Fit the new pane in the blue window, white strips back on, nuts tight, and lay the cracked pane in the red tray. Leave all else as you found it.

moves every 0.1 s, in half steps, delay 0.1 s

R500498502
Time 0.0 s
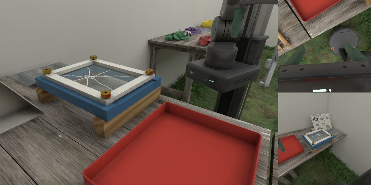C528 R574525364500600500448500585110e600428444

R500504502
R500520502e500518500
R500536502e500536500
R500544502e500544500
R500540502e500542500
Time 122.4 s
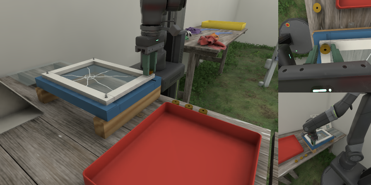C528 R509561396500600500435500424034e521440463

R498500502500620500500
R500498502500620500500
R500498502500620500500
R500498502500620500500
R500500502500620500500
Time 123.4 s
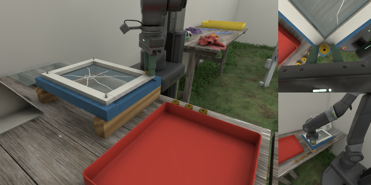C528 R509561396500600500480500598034e521440463

R500500502500606500500
R500500502500562500500
hold
hold
R500500502498500500466
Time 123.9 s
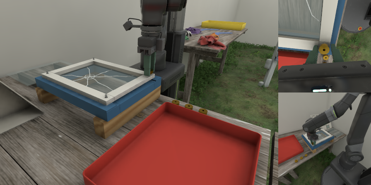C528 R509561396500600501540500592034e521440463

hold
hold
hold
hold
hold
hold
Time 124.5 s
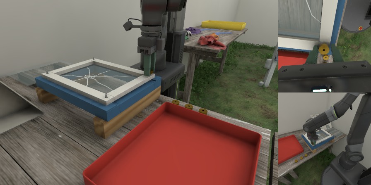C528 R509561396500600499540501592028e521440463

hold
R499498504502498500500
R499498504502464500500
R499498504502416500500
R499498504502388500500
R499498504502380500500
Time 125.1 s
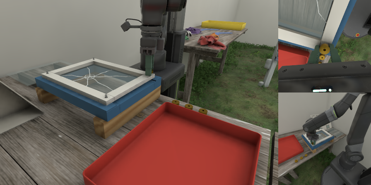C528 R509561395500600500511501599027e521440463

R499498504502380500500
R499498504502380500500
R499498504502380500500
R499498504502380500500
R499498504502380502500
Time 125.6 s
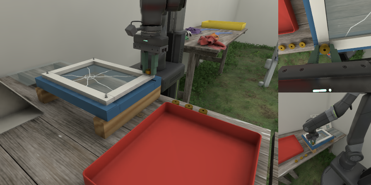C528 R509561395500600499416501554027e521440463

R499498504502378502500
R499498504500378502500
R499498504500380500500
R499498504500380502500
R499498504500380502500
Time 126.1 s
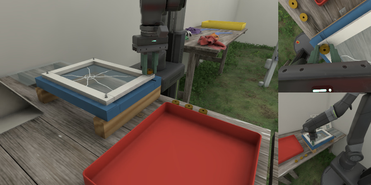C528 R509561395500600500415500448027e521440463

R499498504500380502500
R499498504500380502500
R499498504500380500500
R499498504500380500500
R499498504500378500500
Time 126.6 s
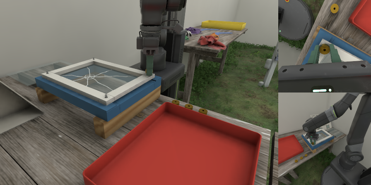C528 R509561395500600500509500400027e521440463

R499498504500378500500
R499498504500380500500
R499498504500382500500
R499498504500416500500
R499498504500462500500
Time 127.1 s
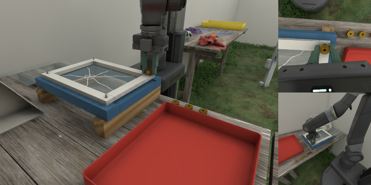C528 R509561395500600500594500465027e521440463

hold
hold
R499498504500502500510
R499498504500502500507
hold
hold
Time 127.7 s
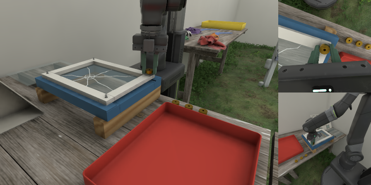C528 R509561395500600500598500481027e521440463

hold
R500500500500536500500
R500500500500584500500
R500500502500612500500
R500498502500620500500
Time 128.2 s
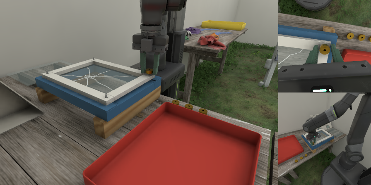C528 R509561396500600500588500453034e521440463

R500498502500620500500
R500500502500620500500
R500500502500620500500
R500500500500620500500
R500498500500620500500
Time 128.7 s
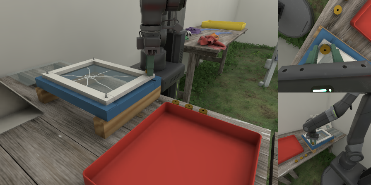C528 R509561396500600500497500400034e521440463

R500498502500620500500
R500498502500620500500
R500500502500620500500
R500500500500620500500
R500500502500620500500
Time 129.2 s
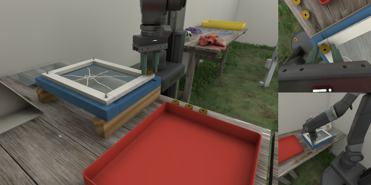C528 R509561396500600500409500459034e521440463

R500498502500620500500
R500498502500620500500
R500500500500622500500
R500500502500622500500
R500500502500620500500
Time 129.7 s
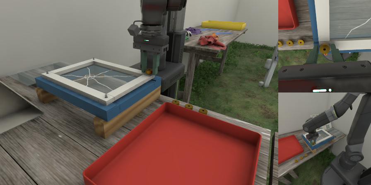C528 R509561396500600500423500564034e521440463

R500498502500620500500
R498498500498620500500
R498500502498618500500
R500500502500584500500
R500500502500538500500
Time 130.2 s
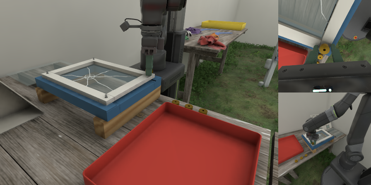C528 R509561396500600500524500597034e521440463

hold
R500498502
R500498500500498500466
hold
R500500502
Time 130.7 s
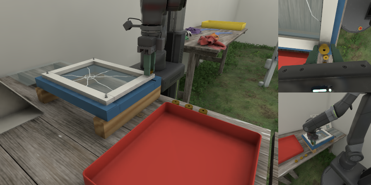C528 R509561396500600500540500592034e521440463

hold
R499500504500498500500
R499500504500464500500
R499500504500418500500
R499500504500388500500
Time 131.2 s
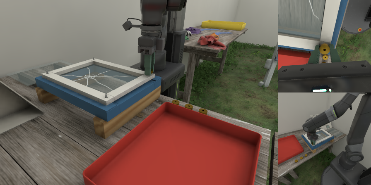C528 R509561395500600500530500595026e521440463

R499500504500380500500
R499500504500378500500
R499500504500378500500
R499500504500378500500
R499500504502378500500
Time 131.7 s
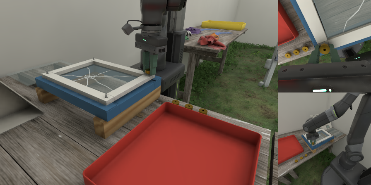C528 R509561396500600500430500572026e521440463

R500500502502378500500
R500498502500380500500
R500500502500380500500
R500500502500380500500
R500500502500380500500
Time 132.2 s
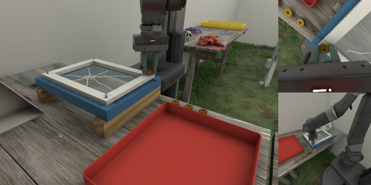C528 R509561396500600500405500468025e521440463

R500500502500378500500
R502500502500378500500
R502500502500380500500
R502500502500380500500
R502500502500380500500
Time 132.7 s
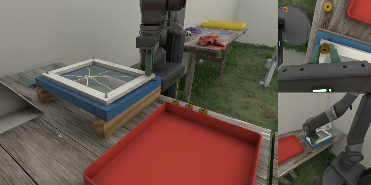C528 R509560395500600500487500401025e521440463

R501500504500380500500
R501500504500380500500
R501500504500380500500
R501500504500380500500
R501500504500414500500
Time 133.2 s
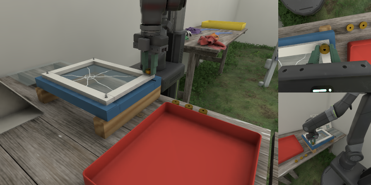C528 R509560395500600500584500445025e521440463

R501500504500462500500
hold
hold
R500498502500500500500
hold
hold
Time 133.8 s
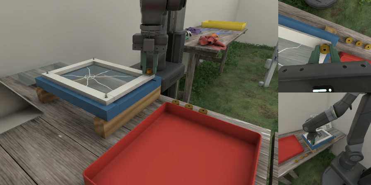C528 R509560395500600500598500482025e521440463

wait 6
R500498502500500500510
R500498502500500500509
hold
hold
hold
hold
R500500502500518500500
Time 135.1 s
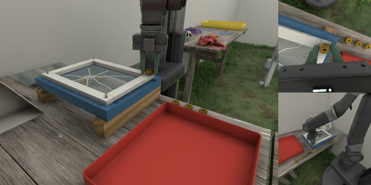C528 R509560395500600500598500482034e521440463

R499500504500564500500
R499500504500600500500
R500500502500616500500
R500500502500620500500
R500500502500620500500
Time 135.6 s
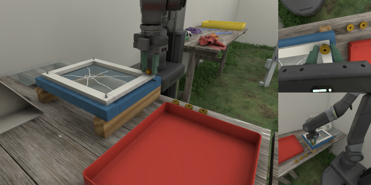C528 R509560396500600500568500427034e521440463

R500498502500620500500
R500498500500620500500
R500498500500620500500
R500500502500620500500
R500500502500620500500
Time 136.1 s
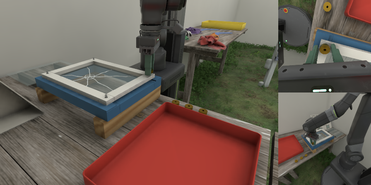C528 R509560396500600500464500407034e521440463

R500500502500620500500
R500498502500620500500
R500498502500620500500
R500500502500620500500
R500500500500620500500
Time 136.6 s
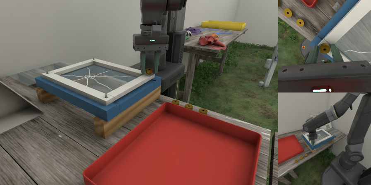C528 R509560396500600500400500491034e521440463

R500500500500620500500
R500498502500620500500
R500498502500620500500
R500500502498620500500
R500500502498620500500
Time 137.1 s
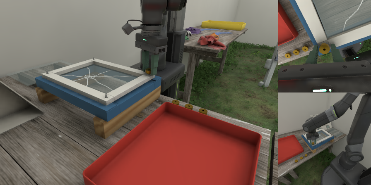C528 R509560396500600501449499586034e521440463

R500498502500620500500
R498498502500606500500
R498500502500562500500
R500500502
hold
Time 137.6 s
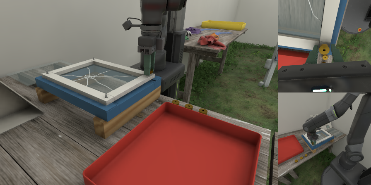C528 R509560396500600500538500592034e521440463

hold
R500500502500500500466
hold
hold
R500498500
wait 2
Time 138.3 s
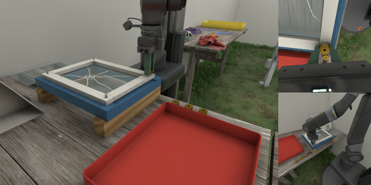C528 R509560395500600500539500592026e521440463

R499498504500486500500
R499498504500440500500
R499498504500400500500
R499498504500382500500
R499498504500378500500
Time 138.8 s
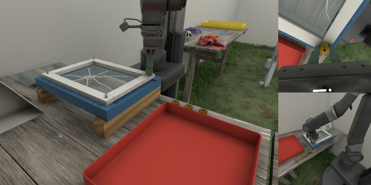C528 R509560395500600500490500599026e521440463

R499498504500378500500
R499498504500378500500
R499498504500378500500
R499498504500380500500
R499498504500380500500
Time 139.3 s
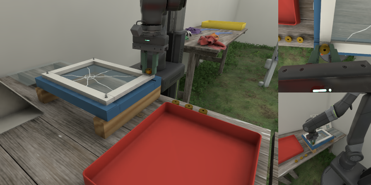C528 R509560395500600500406500534026e521440463

R499498504502378500500
R499498504502378500500
R499498504500378500500
R499498504500378500500
R499498504500380500500
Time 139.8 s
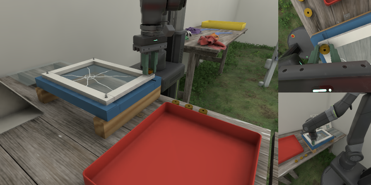C528 R509560395500600500428500430026e521440463

R499498504500380500500
R499498504500378500500
R499498504500378500500
R499498504500380500500
R499498504500380500500
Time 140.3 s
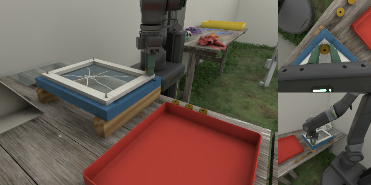C528 R509560395500600500531500405026e521440463

R499498504500378500500
R499498504500378500500
R499498504500394500500
R499498504500438500500
hold
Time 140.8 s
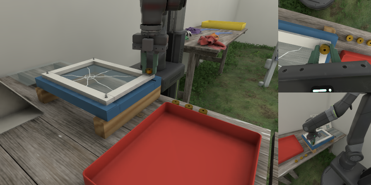C528 R509560396500600500597500477026e521440463

hold
R500498502500500500510
R500498502500500500508
hold
hold
R500500502500502500500
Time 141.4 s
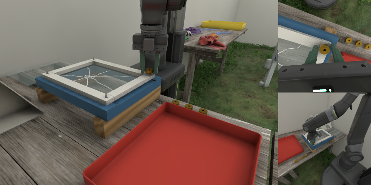C528 R509560396500600500598500481036e521440463

R500500502500536500500
R500500502500582500500
R500498502500612500500
R500498502500620500500
R500498502500620500500
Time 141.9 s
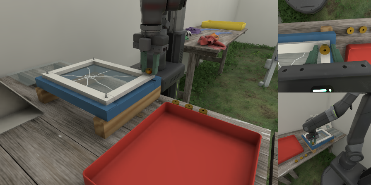C528 R509560396500600500576500435034e521440463

R500500502500620500500
R500500502500620500500
R500500500500620500500
R500498500500620500500
R500498502500620500500
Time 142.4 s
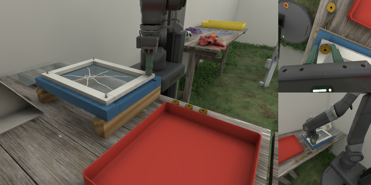C528 R509560396500600500475500403034e521440463

R500500502500620500500
R498500502500620500500
R498500502500620500500
R500498502500620500500
R500498500500620500500
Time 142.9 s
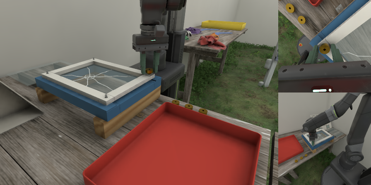C528 R509560396500600500402500480034e521440463

R500498500500620500500
R500500502500620500500
R500500502500620500500
R500500502500620500500
R500500502500620500500
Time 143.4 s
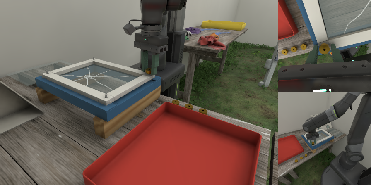C528 R509560396500600500439499579034e521440463

R500500502498620500500
R500498502498620500500
R500498502500620500500
R500498500500618500500
R500500500500584500500
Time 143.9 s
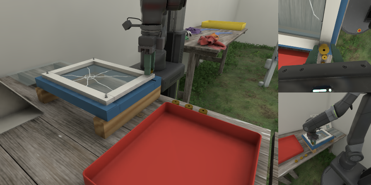C528 R509560396500600500544500590034e521440463

R500500502500536500500
R500500502500508500500
hold
R500498502500500500466
hold
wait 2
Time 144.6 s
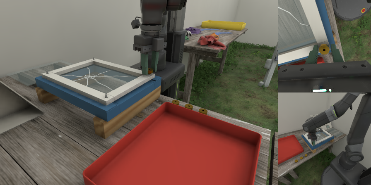C528 R509560396500600501575500566034e521440463

hold
hold
R500500502500498500500
R500500502500464500500
R500500502500416500500
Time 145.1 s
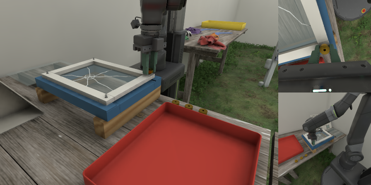C528 R509560396500600500572500569025e521440463

R502498502500388500500
R502498502500382500500
R502498502500380500500
R502498502500380500500
R501498504500380500500
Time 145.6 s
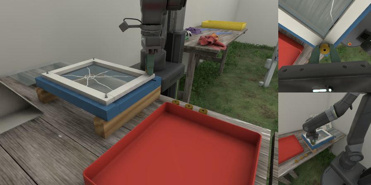C528 R509560395500600500477500597025e521440463

R501498504500380500500
R501496504500380500500
R501496504500380500500
R501496504502380500500
R501496504502380500500
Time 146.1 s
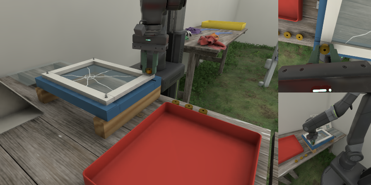C528 R509560395500600500403500523025e521439464

R499496504500380500500
R499496504500380500500
R499494504500380500500
R499494504500380500500
R499494504500380500500
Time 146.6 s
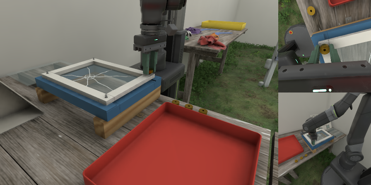C528 R509560395500600500437500423025e521439464

R499494504500380500500
R499494504500380502500
R499494504500378500500
R499492504500380500500
R499492504500380500500
